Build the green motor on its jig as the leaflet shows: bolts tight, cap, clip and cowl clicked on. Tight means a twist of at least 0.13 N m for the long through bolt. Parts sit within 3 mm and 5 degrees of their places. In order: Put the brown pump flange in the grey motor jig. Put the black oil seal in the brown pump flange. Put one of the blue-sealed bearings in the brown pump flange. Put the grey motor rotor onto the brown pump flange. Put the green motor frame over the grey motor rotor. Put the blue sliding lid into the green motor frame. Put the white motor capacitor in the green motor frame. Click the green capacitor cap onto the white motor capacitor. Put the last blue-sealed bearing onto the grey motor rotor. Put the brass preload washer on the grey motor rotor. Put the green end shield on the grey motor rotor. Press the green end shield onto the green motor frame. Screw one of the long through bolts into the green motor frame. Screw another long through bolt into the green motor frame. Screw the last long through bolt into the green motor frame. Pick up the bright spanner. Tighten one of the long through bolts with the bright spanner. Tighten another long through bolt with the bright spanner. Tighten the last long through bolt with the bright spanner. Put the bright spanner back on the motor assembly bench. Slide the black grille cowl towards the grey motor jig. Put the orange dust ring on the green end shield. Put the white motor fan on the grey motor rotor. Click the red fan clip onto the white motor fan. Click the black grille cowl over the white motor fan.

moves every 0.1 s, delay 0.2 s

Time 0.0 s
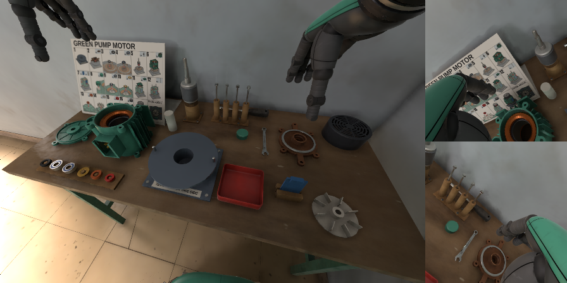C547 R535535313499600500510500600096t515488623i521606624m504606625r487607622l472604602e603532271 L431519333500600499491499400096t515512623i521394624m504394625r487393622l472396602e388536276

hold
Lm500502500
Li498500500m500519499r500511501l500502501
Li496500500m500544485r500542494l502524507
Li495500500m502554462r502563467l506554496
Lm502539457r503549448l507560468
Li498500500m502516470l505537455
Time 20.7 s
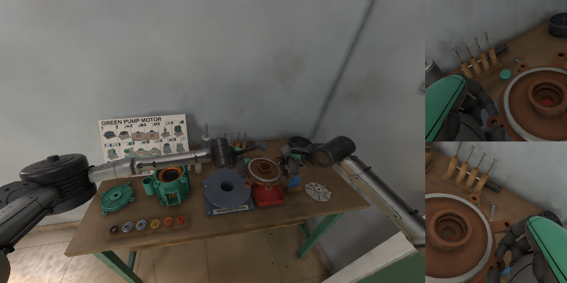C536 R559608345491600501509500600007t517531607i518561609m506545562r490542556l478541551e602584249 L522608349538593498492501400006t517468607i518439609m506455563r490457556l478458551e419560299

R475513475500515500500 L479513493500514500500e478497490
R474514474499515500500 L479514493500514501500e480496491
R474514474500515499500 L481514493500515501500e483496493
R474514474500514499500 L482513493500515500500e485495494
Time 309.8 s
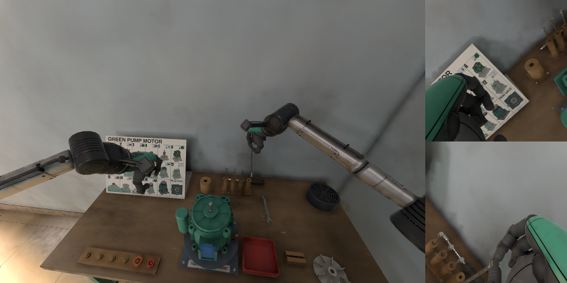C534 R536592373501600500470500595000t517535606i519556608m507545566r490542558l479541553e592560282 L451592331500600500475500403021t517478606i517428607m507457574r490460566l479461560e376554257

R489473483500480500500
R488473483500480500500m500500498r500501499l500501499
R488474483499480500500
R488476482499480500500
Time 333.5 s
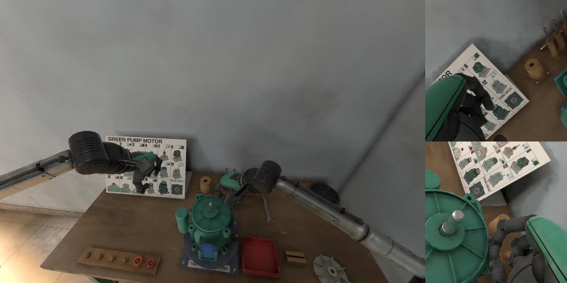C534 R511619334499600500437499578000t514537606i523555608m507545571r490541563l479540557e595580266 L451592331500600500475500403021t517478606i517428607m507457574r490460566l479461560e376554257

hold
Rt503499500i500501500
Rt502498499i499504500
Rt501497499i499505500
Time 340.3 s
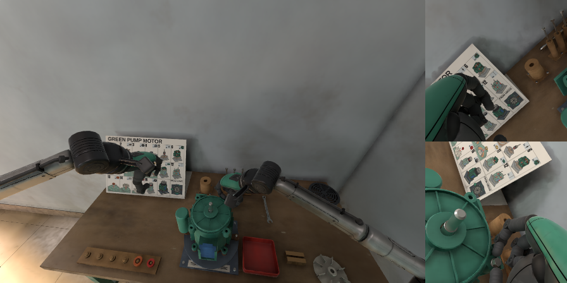C534 R511619334500600500437500578004t512534606i526560608m507545571r490541563l479540557e595580266 L451592331500600500475500403021t517478606i517428607m507457574r490460566l479461560e376554257

Rt506510497i495489496
Rt507511496i494489495
Rt507507497i495491496
hold
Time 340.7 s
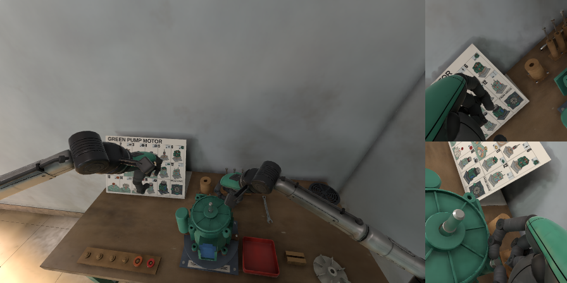C534 R511619334499600500437500578000t512538606i526554607m507545571r490541563l479540557e595580266 L451592331500600500475500403021t517478606i517428607m507457574r490460566l479461560e376554257

Rt507507496
Rt508508495i496491494
hold
hold
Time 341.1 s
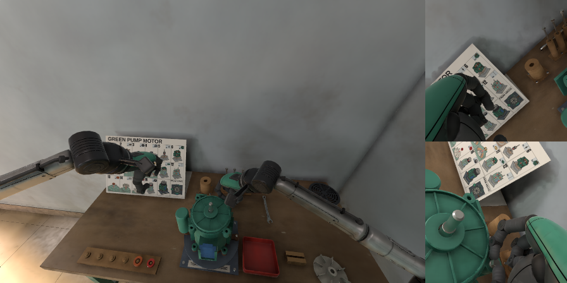C534 R511619334499600500437499578000t513538606i525555608m507545571r490541563l479540557e595580266 L451592331500600500475500403021t517478606i517428607m507457574r490460566l479461560e376554257

Rt508509494
Ri494492495
hold
Rt504497499i494502500
Rt503497499i499504500
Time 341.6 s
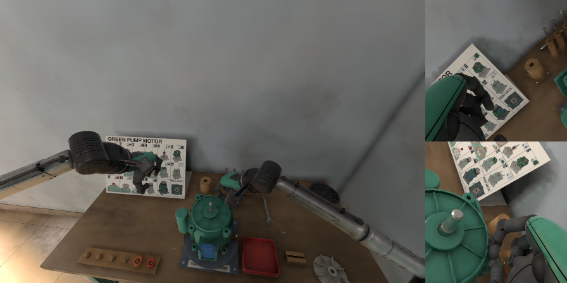C534 R511619334499600500437499578000t516536607i521557608m507545571r490541563l479540557e595580266 L451592331500600500475500403021t517478606i517428607m507457574r490460566l479461560e376554257

Rt502496499i500505500
Rt497498500i502503500
R500499500t493500500i507500500
Rt490501500i509498500
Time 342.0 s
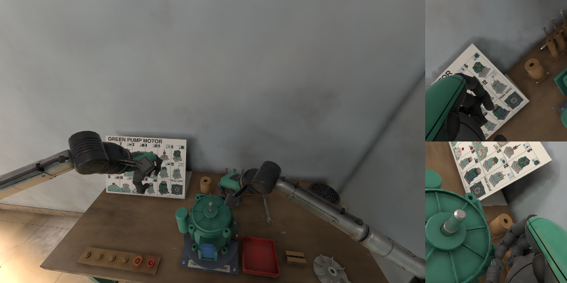C534 R511620334499600500437500578005t520533605i518561608m507545571r490541563l479540557e595580266 L451592331500600500475500403021t517478606i517428607m507457574r490460566l479461560e376554257

Rt492502500i507496500
Rt497504500i501494499
Rt503509498i496491497
Rt507512496i494489495
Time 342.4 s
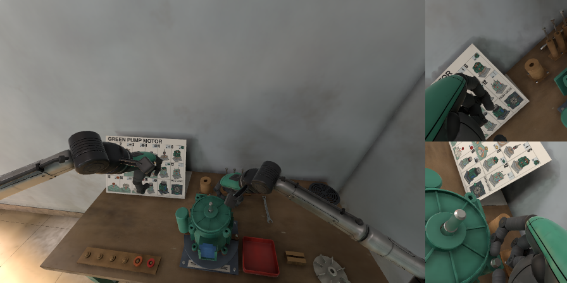C534 R511619334500600500437500578003t509534606i528558608m507545571r490541563l479540557e595580266 L451592331500600500475500403021t517478606i517428607m507457574r490460566l479461560e376554257

Rt508508498
Rt508508497
Rt507507496
Rt507508495
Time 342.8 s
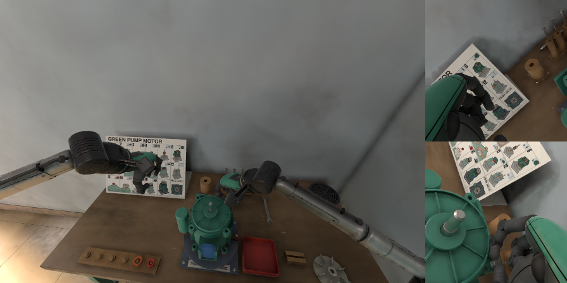C534 R511619334499600500437500578000t512538606i525555608m507545571r490541563l479540557e595580266 L451592331500600500475500403021t517478606i517428607m507457574r490460566l479461560e376554257

Ri496491494
Rt508509494
hold
hold
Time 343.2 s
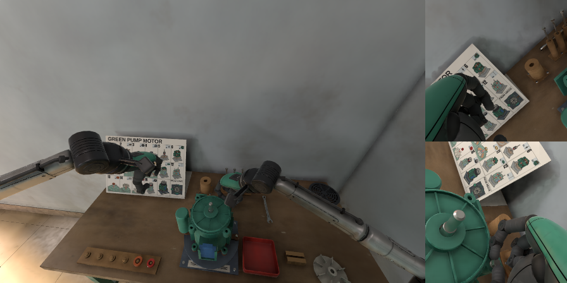C534 R511619334499600500437499578000t514537607i524555608m507545571r490541563l479540557e595580266 L451592331500600500475500403021t517478606i517428607m507457574r490460566l479461560e376554257

Rt507510494
Rt504498499i496501500
Rt504497499i495504500
Rt503496499i496505500
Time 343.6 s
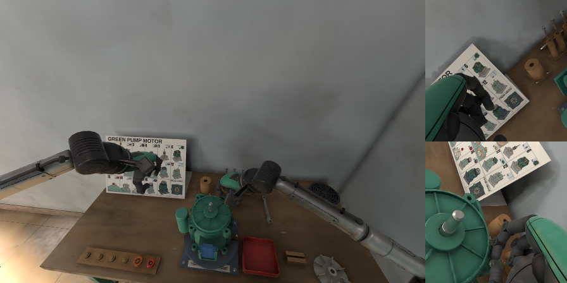C534 R511619334499600500437499578000t517536607i523556608m507545571r490541563l479540557e595580266 L451592331500600500475500403021t517478606i517428607m507457574r490460566l479461560e376554257

R501500500500500499500t499498500i500504500
Rt494499500i505501500
Rt490501500i508498500
Rt490502500i508497500
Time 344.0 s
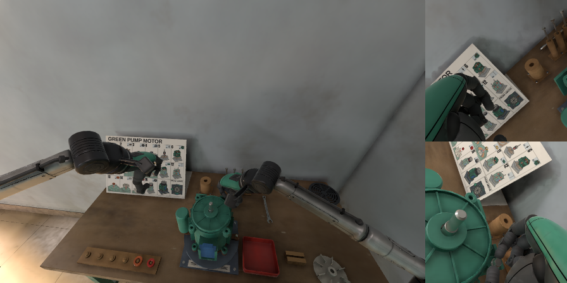C534 R511619334500600500437500578005t520533606i518561608m507545571r490541563l479540557e595580266 L451592331500600500475500403021t517478606i517428607m507457574r490460566l479461560e376554257

Rt495503500i504495499
Rt502507499i498492498
Rt507511497i495489496
Rt507511496i494489495
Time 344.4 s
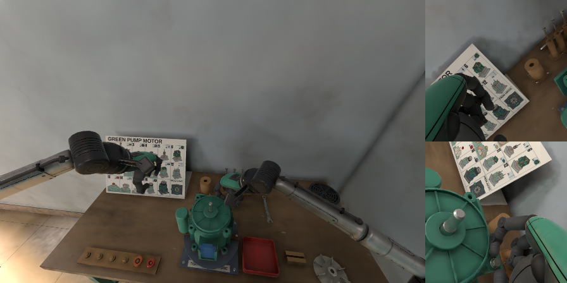C534 R511619334500600500437500578002t509534606i527558608m507545571r490541563l479540557e595580266 L451592331500600500475500403021t517478606i517428607m507457574r490460566l479461560e376554257

Rt508508497i495491495
Rt508508496
Ri495491494
Rt508508495
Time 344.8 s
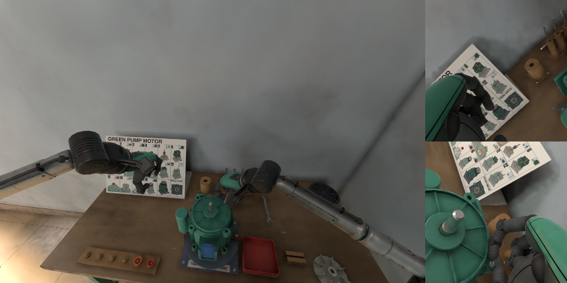C534 R511619334500600500437500578000t511538607i526555608m507545571r490541563l479540557e595580266 L451592331500600500475500403021t517478606i517428607m507457574r490460566l479461560e376554257

hold
Rt507509494
hold
Rt506510494
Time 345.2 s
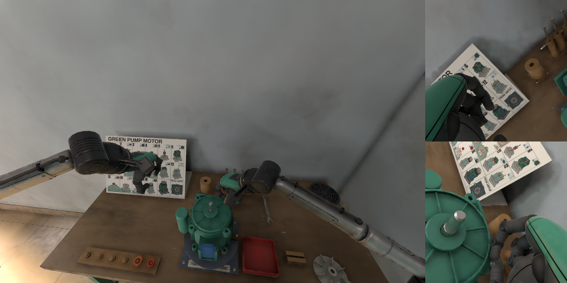C534 R511619334500600500437500577000t515537607i524555608m507545571r490541563l479540557e595580266 L451592331500600500475500403021t517478606i517428607m507457574r490460566l479461560e376554257

hold
Rt503497499i494504500
Rt503496499i494506500
Rt501496499
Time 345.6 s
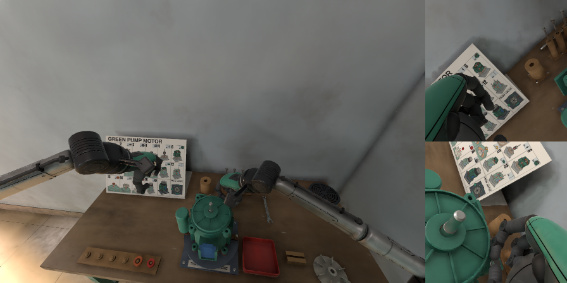C534 R511619334500600500437500577000t517536607i524555608m507545571r490541563l479540557e595580266 L451592331500600500475500403021t517478606i517428607m507457574r490460566l479461560e376554257

R501499501t496498500i502503500
Rt492500500i507500500
Rt490501501i509497500
Rt493502500i506496499
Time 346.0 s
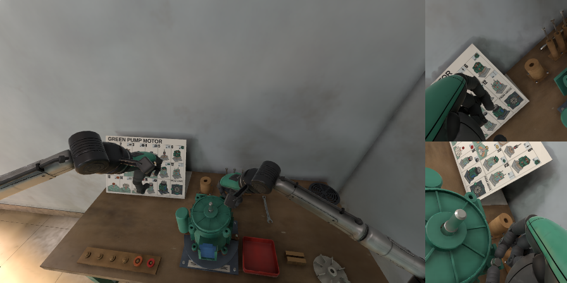C534 R511619334500600500437500578006t517533606i520561608m507545571r490541563l479540557e595580266 L451592331500600500475500403021t517478606i517428607m507457574r490460566l479461560e376554257

Rt499505499i501493498
Rt505510497i496490496
Rt507512496i494489495
Rt507507498
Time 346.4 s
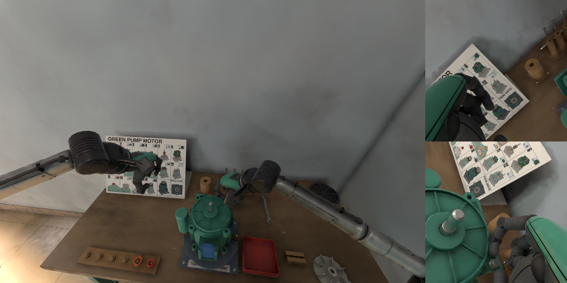C534 R511619334500600500437500578001t509535606i527557607m507545571r490541563l479540557e595580266 L451592331500600500475500403021t517478606i517428607m507457574r490460566l479461560e376554257

hold
Rt508507496
hold
Rt508508495
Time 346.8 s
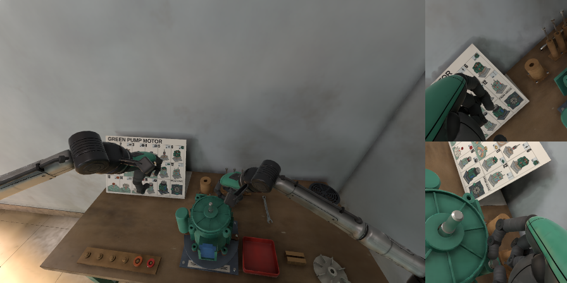C534 R511619335500600500437500578000t512538606i527555608m507545571r490541563l479540557e595580266 L451592331500600500475500403021t517478606i517428607m507457574r490460566l479461560e376554257

Ri494491494
Rt508509494
Rt508510494
hold
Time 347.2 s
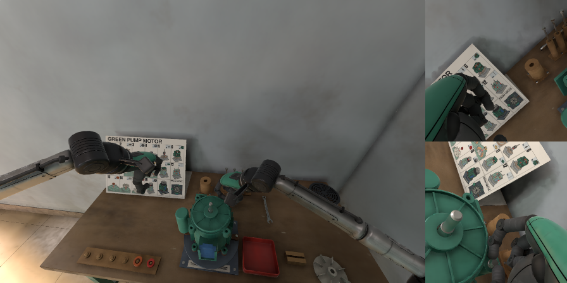C534 R511619335500600500437500578000t514537606i525556609m507545571r490541563l479540557e595580266 L451592331500600500475500403021t517478606i517428607m507457574r490460566l479461560e376554257

Rt502498500i498500499
Rt502497500i498503499
Rt501496500i498504499
Rt498497500i502503500
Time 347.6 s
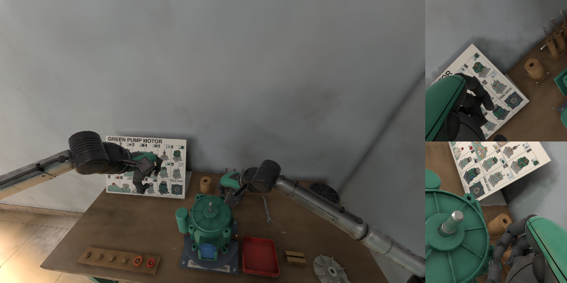C534 R511619334500600500437500578000t519536606i519558609m507545571r490541563l479540557e595580266 L451592331500600500475500403021t517478606i517428607m507457574r490460566l479461560e376554257

Rt494499500i506501500
Rt491501500i509498500
Rt491502500i508497499
Rt496504500i503495499
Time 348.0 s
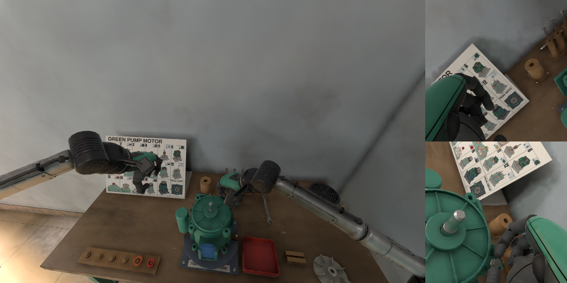C534 R511619334500600500437500578006t516532606i523561609m507545571r490541563l479540557e595580266 L451592331500600500475500403021t517478606i517428607m507457574r490460566l479461560e376554257

Rt502508498i497491497
Rt507511496i494488495
Rt508508497i494490495
R500500498
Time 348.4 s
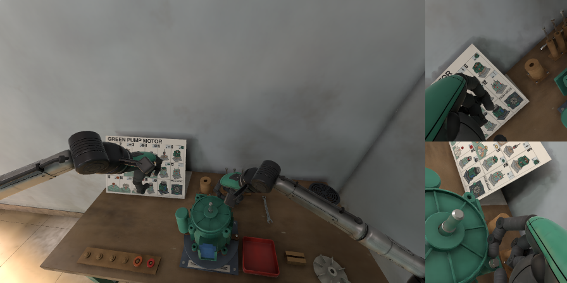C534 R511619334500600500437500578000t511538605i527555607m507545571r490541563l479540557e595580266 L451592331500600500475500403021t517478606i517428607m507457574r490460566l479461560e376554257

hold
Rt507508495i498490494
Rt506509495
Rt506509494i498490493
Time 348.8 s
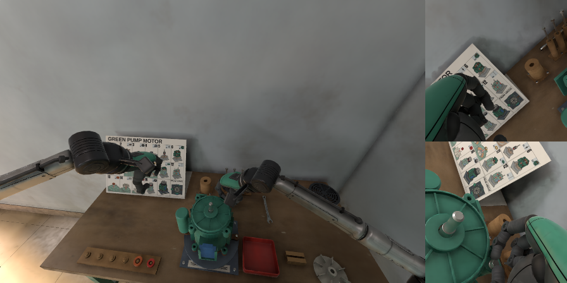C534 R511619334500600500437500578000t514537607i522557609m507545571r490541563l479540557e595580266 L451592331500600500475500403021t517478606i517428607m507457574r490460566l479461560e376554257

Rt506510494i496490493
hold
hold
Rt501498500i498499499
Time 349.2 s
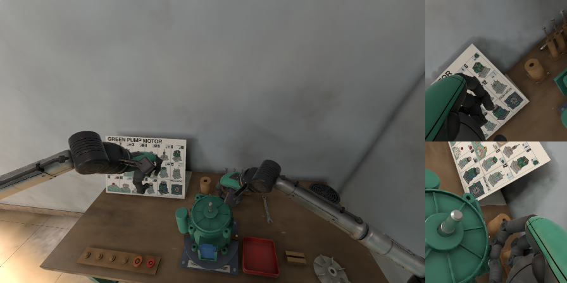C534 R511619334500600500437500578000t518536606i521557609m507545571r490541563l479540557e595580266 L451592331500600500475500403021t517478606i517428607m507457574r490460566l479461560e376554257

Rt501497500i498502499
Rt502496500i499504499
Rt500497500i501503499
Rt495499500i504501500
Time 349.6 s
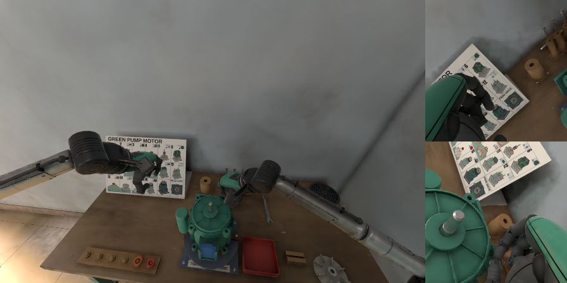C534 R511619334500600500437500578003t519534606i518559609m507545571r490541563l479540557e595580266 L451592331500600500475500403021t517478606i517428607m507457574r490460566l479461560e376554257

Rt491501500i508499500
Rt490502500i509497500
Rt494502500i505496499
Rt500506499i499493498
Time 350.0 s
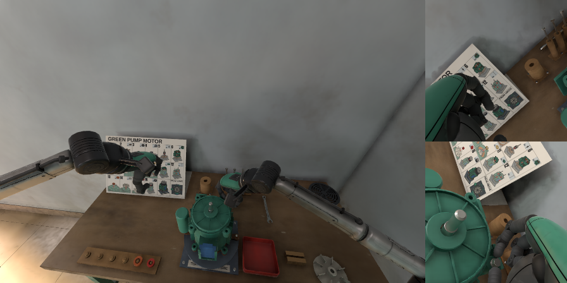C534 R511619334500600500437500577005t513533606i525561608m507545571r490541563l479540557e595580266 L451592331500600500475500403021t517478606i517428607m507457574r490460566l479461560e376554257

R499500499t506510497i495489496
Rt507511496i494488495
Rt507507497i494490495
hold
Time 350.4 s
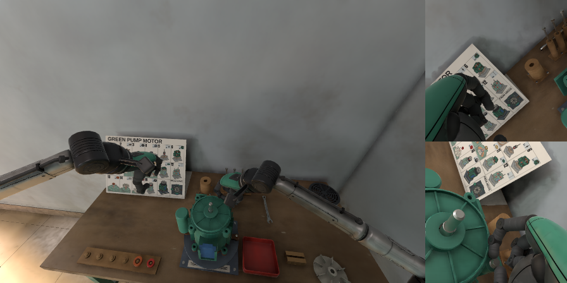C534 R511619334500600500437500578000t511538605i527555608m507545571r490541563l479540557e595580266 L451592331500600500475500403021t517478606i517428607m507457574r490460566l479461560e376554257

Rt507508496
Rt507509495i500491494
hold
Rt506510494i501490493
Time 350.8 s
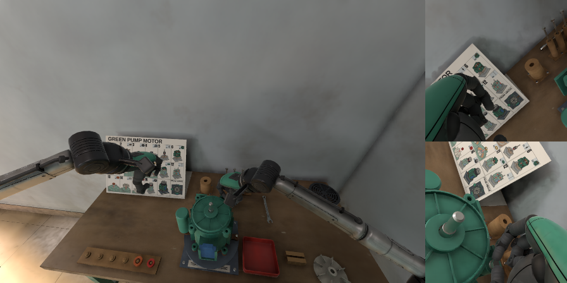C534 R511619334500600500437500578000t515536607i520557609m507545571r490541563l479540557e595580266 L451592331500600500475500403021t517478606i517428607m507457574r490460566l479461560e376554257

Ri499489493
Rt505510494
hold
Rt502498500i499501499
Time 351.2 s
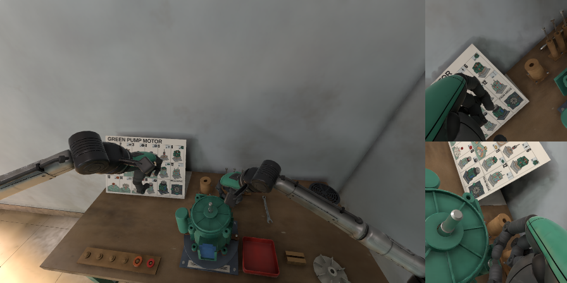C534 R511619334500600500437500578000t517537606i521557609m507545571r490541563l479540557e595580266 L451592331500600500475500403021t517478606i517428607m507457574r490460566l479461560e376554257

Rt502497500i500504499
Rt501496500
Rt497497500i503502500
Rt492499500i506500500
